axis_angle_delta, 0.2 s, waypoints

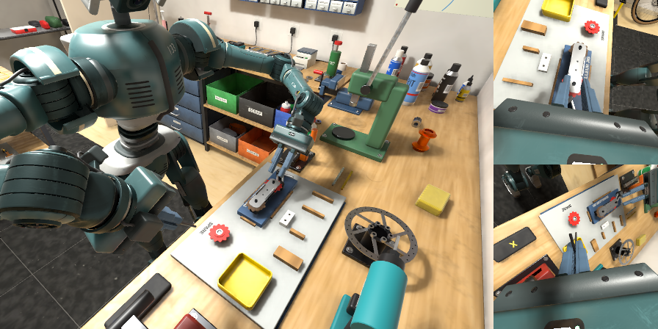R 430 -251 209, 1 57 -82, 21 80 56, 3. L 458 87 101, -1 -71 -70, -100 1 0, 20. Base. Camera 678 -404 557, -42 65 -64, 82 57 3

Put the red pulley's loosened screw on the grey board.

right position: 0.0 0.0 0.0; gripper: 0.0
left position: -0.1 -0.9 -1.6; rotation: -0.19 0.39 0.90 0.1; gripper: 1.7
base: 0.0 0.0 0.0
